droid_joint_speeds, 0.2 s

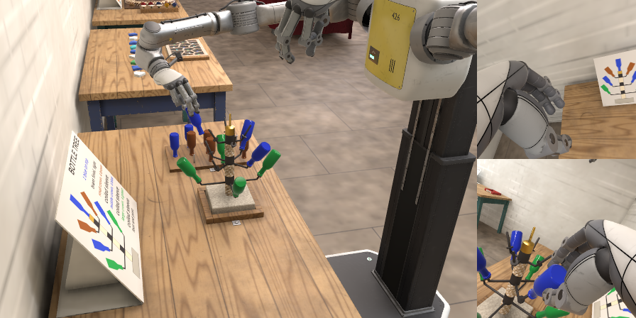R joints 73 36 -62 50 143 -87 -75, 669 -94 1042, -35 35 -87, -17 89 43, 26, tips 15 30 134, 25 72 135, 6 71 135, -11 46 61. L joints 105 102 -76 109 -89 80 -120, 528 383 1345, 7 -16 -99, -91 -42 0, 39, tips 14 -23 134, 26 -78 136, 7 -78 136, -11 -43 71. Torso joints 811. Base. Camera 825 1168 1577, -20 -85 -48, -97 22 1

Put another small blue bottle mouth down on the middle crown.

[-0.02, 0.00, 0.02, 0.01, 0.01, 0.01, -0.03, 0.90, -0.009, -0.004, -0.004, 0.000, 0.000, 0.000, 0.000, 0.000, 0.000, 0.000, 0.000, 0.000, 0.00, 0.00, 0.00, 0.00, 0.00, 0.00, 0.00, 0.62, 0.000, 0.000, 0.000, 0.000, 0.000, 0.000, 0.000, 0.000, 0.000, 0.000, 0.000, 0.000, 0.000, 0.000, 0.000, 0.00]
